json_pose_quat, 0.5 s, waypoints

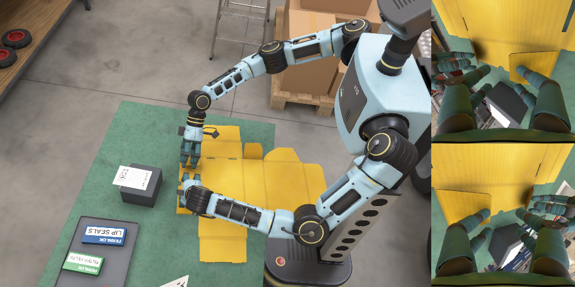R 593 54 70, 10 63 -77, -20 77 61, 40, tips 19 -28 131, 19 28 131, -19 28 131, -19 -28 131. L 583 164 68, 21 -60 -77, 5 79 -61, 41, tips 19 29 131, 19 -28 131, -19 -28 131, -19 28 131. Base. Camera 511 811 1135, -1 -62 -78, -100 -6 6
{"right": {"position": [0.593, 0.054, 0.070], "rotation": [0.083, -0.079, 0.937, 0.331], "gripper": 0.040, "thumb": [0.019, -0.028, 0.131], "index": [0.019, 0.028, 0.131], "middle": [-0.019, 0.028, 0.131], "ring": [-0.019, -0.028, 0.131]}, "left": {"position": [0.583, 0.164, 0.068], "rotation": [0.111, -0.009, 0.940, -0.323], "gripper": 0.041, "thumb": [0.019, 0.029, 0.131], "index": [0.019, -0.028, 0.131], "middle": [-0.019, -0.028, 0.131], "ring": [-0.019, 0.028, 0.131]}, "base": [0.000, 0.000, 0.000]}

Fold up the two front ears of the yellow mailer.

{"right": {"position": [0.550, 0.027, 0.129], "rotation": [0.085, -0.078, 0.936, 0.333], "thumb": [0.018, -0.028, 0.130]}, "left": {"position": [0.536, 0.184, 0.128], "rotation": [0.110, -0.009, 0.939, -0.325], "gripper": 0.040, "thumb": [0.018, 0.028, 0.131]}, "base": [0.000, 0.000, 0.001]}
